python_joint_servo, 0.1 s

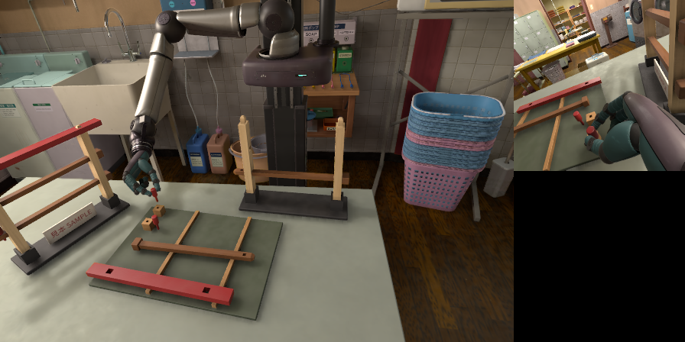R joints 88 90 41 79 42 33 -72, 490 -308 72, 42 72 -56, 87 -50 1, 0, tips 22 32 124, 22 59 125, 5 36 72, -10 40 66, -21 39 60. Torso joints 824. Base. Camera 1118 176 590, -81 -22 -55, -21 97 -8
arm.servo_j([1.533, 1.579, 0.714, 1.379, 0.730, 0.570, -1.262])
arm.gripper.move(0.000)
arm.move_thumb(0.022, 0.032, 0.124)
arm.move_index(0.022, 0.059, 0.125)
arm.move_middle(0.005, 0.036, 0.072)
arm.move_ring(-0.010, 0.040, 0.066)
arm.move_little(-0.021, 0.039, 0.060)
torso.move(0.824)
base.move(0.000, 0.000, 0.000)

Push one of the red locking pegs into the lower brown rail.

arm.servo_j([1.543, 1.527, 0.723, 1.423, 0.736, 0.562, -1.239])
arm.move_thumb(0.022, 0.035, 0.123)
arm.move_index(0.021, 0.055, 0.124)
arm.move_middle(0.005, 0.035, 0.073)
arm.move_ring(-0.010, 0.040, 0.067)
